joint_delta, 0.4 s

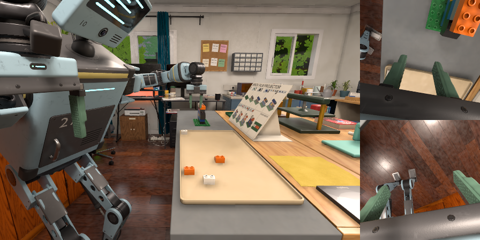R joints 149 65 -94 122 -69 101 -121, 404 -299 1002, -1 0 -100, 0 -100 0, 110. L joints 107 96 -63 115 96 -102 -46, 365 513 935, -1 1 -100, 91 41 -1, 45. Torso joints 333. Base. Camera 689 -438 1097, -39 89 -24, 91 41 1

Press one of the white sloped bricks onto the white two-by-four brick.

L454467480629483570653500
